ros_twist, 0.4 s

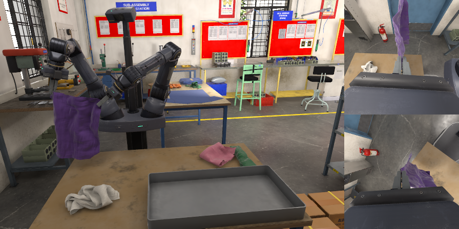R 455 -337 440, 4 -30 -95, -62 74 -26, 2. L 462 -114 368, 3 -79 -62, -100 2 -7, 2. Base. Camera 1581 164 665, -95 7 -32, 9 100 -3

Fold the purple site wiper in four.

right_twist: {linear: {x: -0.013, y: -0.018, z: -0.028}, angular: {x: -0.03, y: 0.25, z: 0.63}}
right_gripper: {position: 0.000}
left_twist: {linear: {x: -0.021, y: 0.003, z: 0.022}, angular: {x: 0.16, y: 0.05, z: 0.02}}
left_gripper: {position: 0.000}
cmd_vel: {linear: {x: 0.000, y: 0.000}, angular: {z: 0.000}}
